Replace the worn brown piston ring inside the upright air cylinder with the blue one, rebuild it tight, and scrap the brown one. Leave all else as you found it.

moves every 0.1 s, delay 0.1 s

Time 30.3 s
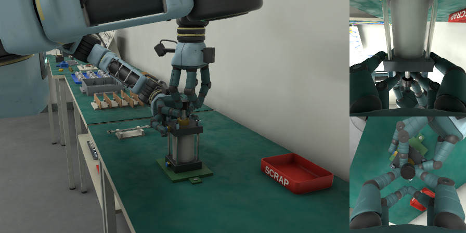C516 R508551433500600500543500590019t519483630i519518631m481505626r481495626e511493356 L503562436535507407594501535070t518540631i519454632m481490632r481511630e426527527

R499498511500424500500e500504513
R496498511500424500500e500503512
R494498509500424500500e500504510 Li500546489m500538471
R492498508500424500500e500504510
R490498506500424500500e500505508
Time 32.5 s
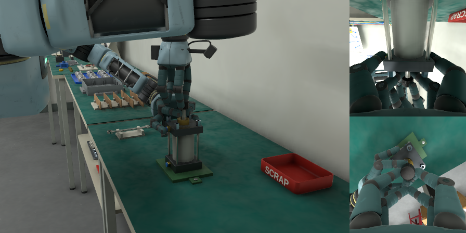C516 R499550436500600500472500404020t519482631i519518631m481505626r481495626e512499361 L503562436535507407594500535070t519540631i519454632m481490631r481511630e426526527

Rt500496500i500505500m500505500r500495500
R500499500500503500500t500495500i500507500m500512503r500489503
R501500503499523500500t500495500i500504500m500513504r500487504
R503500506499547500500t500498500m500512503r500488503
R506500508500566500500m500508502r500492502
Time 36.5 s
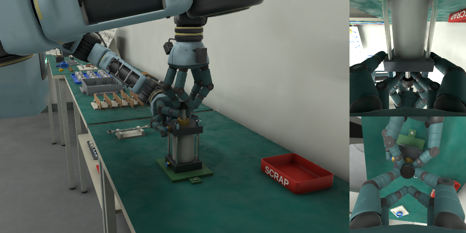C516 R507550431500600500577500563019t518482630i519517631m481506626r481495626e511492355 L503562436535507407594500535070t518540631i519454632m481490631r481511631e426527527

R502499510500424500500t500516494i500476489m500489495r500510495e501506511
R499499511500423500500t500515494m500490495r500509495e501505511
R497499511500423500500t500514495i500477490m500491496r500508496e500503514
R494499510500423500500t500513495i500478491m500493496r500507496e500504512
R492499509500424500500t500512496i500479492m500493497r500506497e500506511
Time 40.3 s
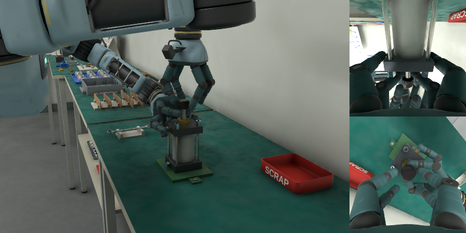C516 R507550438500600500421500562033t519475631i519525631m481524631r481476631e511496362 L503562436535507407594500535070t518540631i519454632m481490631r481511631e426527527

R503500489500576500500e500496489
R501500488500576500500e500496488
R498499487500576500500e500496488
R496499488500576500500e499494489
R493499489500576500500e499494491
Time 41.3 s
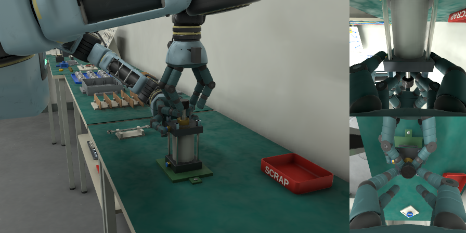C516 R505550430500600500596500529033t519475631i519525631m481524631r481476631e511491354 L503562436535507407594500535070t518540631i519454632m481490631r481511631e426527527

R488499503500576500500e498490506
R488500504500572500500i500495500m500496500r500505500e498490508
R492500504500551500500t500505500i500495500m500496500r500505500
Rt500499500i500496500m500496500
R498500500500510500500t500501500i500499500m500499500r500501500
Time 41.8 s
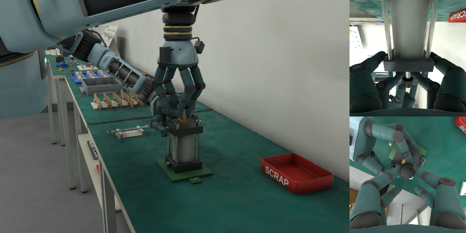C516 R501550431500600500574500433024t519480631i519520631m481520631r481481631e510487356 L503562436535507407594500535070t518540631i519454632m481490631r481511631e426527527

R500500499500500500500t500511496i500485494m500487495r500514494 Li500544489m500537472
R502500497500478500500t500521491i500472486m500474487r500527486
R506499495500453500500t500526487i500465479m500468481r500533480
R509499495500434500500t500523490i500468482m500479488r500521488e502508494
R511499496500426500500t500521491i500468483m500482490r500517490e502509494
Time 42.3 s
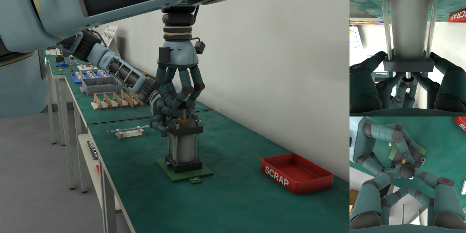C516 R501550431500600500582500443019t519482630i519517630m481506626r481496626e510488355 L503562436535507407593500536070t518540631i519454631m481491631r481512631e426526527

R511499499500424500500i500470484m500484491r500516491e501506499
R511499501500424500500t500519492i500471485m500485492r500514492
R510499504500424500500t500518493i500472487m500486493r500513493
R508499506500424500500i500473487m500487493
R506499508500424500500t500517494i500474488m500488494r500512494e501506509
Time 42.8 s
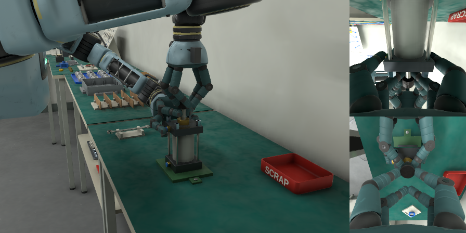C516 R506550431500600500589500545019t519482630i519517631m481506626r481496626e511492355 L503562436535507407593500536070t518540631i519454631m481491631r481512631e426527527

R504499509500424500500t500516494r500511494e501505510 Lm500536473
R502499511500424500500i500475489m500489495e501505511
R499499511500423501500t500514494i500476489m500490495r500509495e501506512
R497499511500423500500t500513495i500477490m500491496r500508496e500505514
R494499510500423500500i500478490m500492496e500505512
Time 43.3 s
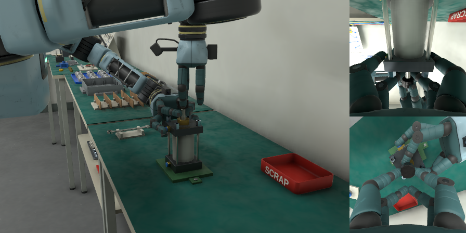C516 R509550435500600500501500600019t519483630i519518631m481507627r481495626e511494358 L503562436535507407593500536070t519540631i519454631m481490631r481511631e426526527

R492499508500424500500t500512496i500478491m500493497r500507497e500505511
R490499507500424500500e500505510
R488499504500424500500i500479491e500505508
R487499502500424500500m500493497r500506497e500505506
R486500499500424500500t500511496i500480492m500494497e500504504
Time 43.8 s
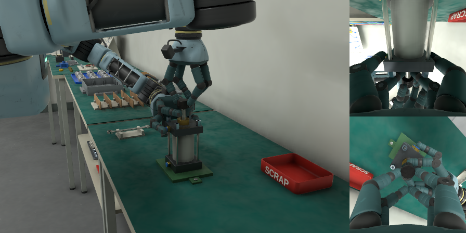C516 R506550439500600501412499547020t518482630i519518631m481507627r481495627e511496363 L503562436535507407593500536070t519540631i519454631m481490631r481511631e426526527

R486500497499424499500r500505497e500503503
R487499494500423499500i500481493m500495498r500505498e501505498
R489499492500424500500e501504495
R491499489500424500500e501504493
R493500488500428500500e501505492
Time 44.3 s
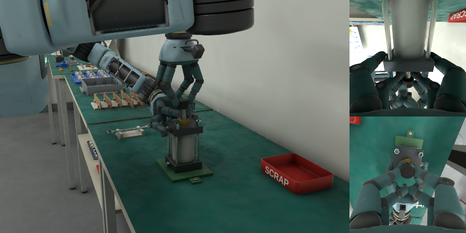C516 R501549439500600500418500443020t518482630i519518631m481507627r481495627e512498363 L503562436535507407593500536070t519540631i519454631m481490631r481512631e426526527

R495500491500448499500e501504493
R498499494500472500500
hold
R500499498499497500500
hold
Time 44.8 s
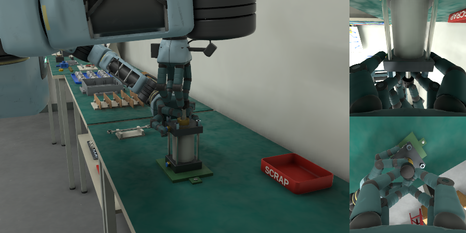C516 R499549436500600500472500404020t518482631i519518631m481507627r481495627e512499361 L503562436536507407593500536070t519540631i519454631m481491631r481512631e426526527

Rt501511497i499482493m500496498r500504498
hold
Rt500505498i500491497m500498499r500502499
Rt499500500i500501500m500499500r500501500
Rt499498500i500502500m500502500r500498500
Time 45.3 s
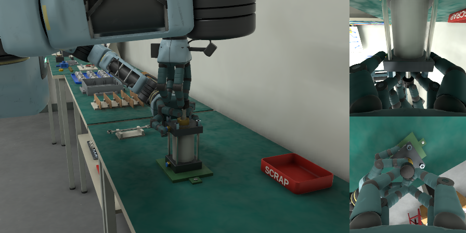C516 R499549436500600500473500404020t519481631i519518631m481508627r481495627e512499361 L503562436536507407593500536070t519540631i519454631m481491631r481512631e426526527

Rt500497500i500504500m500504500r500496500
R499500499500501500500t501494500i500506500m500510502r500488502
R499500499500500500500t501494500i500505500m500512503r500486503
R500500501500512500500t501497500i500503500m500511503r500487503
R502500505500536500500t500501500m500508502r500491502
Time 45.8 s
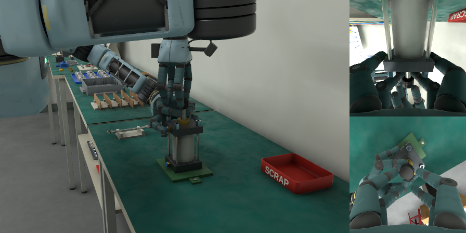C516 R499549436500600500472500404033t518475631i519524631m481516629r481485629e512499361 L503562436535507407593500536070t518540631i519454631m481490631r481512631e426526527

R504500507500558500500m500505501e499496506
R506499508500570499500r500497501
R508499506500574499500m500502500
R509499505500574499500
R511500502500575500500r500499500e500497500
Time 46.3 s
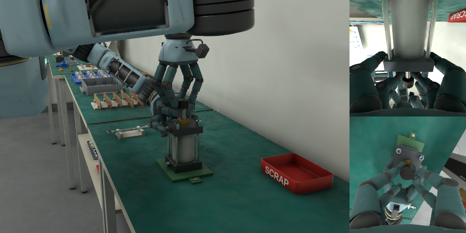C516 R501549439500600500415500448033t518476631i519525631m481524631r481476631e511498363 L503562436535507407593500536070t518540631i519454631m481490631r481512631e426527527

R511500500500575500500e500496498
R511500497500575500500e500495495
R510499495500575499500e500496493
R509499492500575499500e500495492
R507499491500575500500e500496491
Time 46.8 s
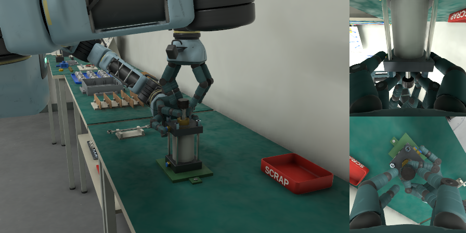C516 R506550439500600500414500550033t518476631i519525631m481524631r481476631e511496363 L503562436535507407593500536070t518540631i519454631m481491631r481512631e426527527

R505499489500575500500e500495490
R502499488500575500500e500496489
R500500488500574500500e500496489
R497500488500574500500e499494490 Li499544490m499536474r499462475
R495500488500575500500
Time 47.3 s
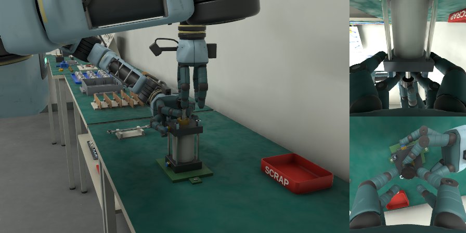C516 R509549435500600500504500600033t518476631i519525631m481524631r481476631e511494358 L503562436535507407593500536070t518540631i519454631m481490631r481512631e426527527

R493499489500575500500
R491499491500575500500
R489499493500575500500e499494494
R488500495500575500500e498490498
R488500498500575500500
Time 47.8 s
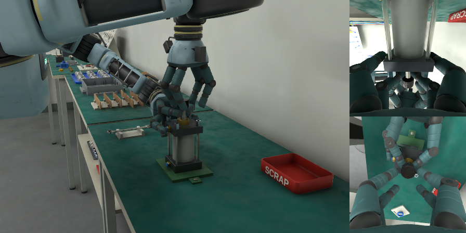C516 R506549431500600500590500544033t518476631i519525631m481524631r481476631e511492354 L503562436535507407593500536070t518540631i519454631m481490631r481511631e426527527

R487500500500575500500t500505500i500495500m500495500r500505500
R488499503500575500500
R490499503500562500500t500505500i500495500r500505500
R494499503500538500500t500505500i500495500m500495500r500505500
R497500501500517500500t500503499i500496499m500497499r500504499
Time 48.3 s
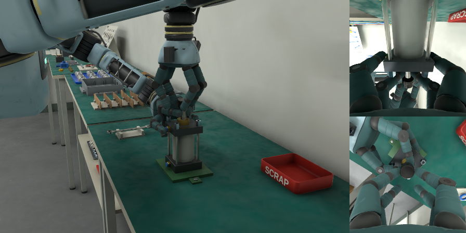C516 R501550431500600500583500444025t518480631i519520631m481520631r481480631e510488355 L503562436535507407593500536070t518540631i519454631m481490631r481511631e426527527

R499500500500506500500t500511496i500484494m500485495r500516494
R501500498500490500500t500519492i500473487m500475488r500526487e500499499 Li499544490m499536475r499462473
R504499496500465500500t500520491i500470485m500474487r500526486
R508499496500443500500t500521491i500471486m500483491r500516491
R510499496500430500500t500518493i500474488m500487494r500512494e502509494
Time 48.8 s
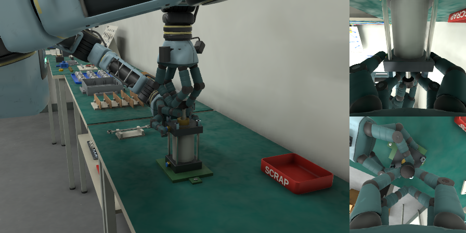C516 R501550431500600500581500442019t518482631i519517631m481506626r481495626e510488355 L503562436535507407593500536070t518540631i519454631m481491631r481512631e426526527

R511499498500426500500t500517494i500475489m500489495r500511495e501506498
R511499501500425500500t500516494i500476489m500490495r500510495
R510499504500425500500t500515495i500478491m500491496r500509496
R509499506500425500500t500513495i500479492m500493497r500507497
R507499507500425500500t501512496i500481493m500495498r500505498e501506508
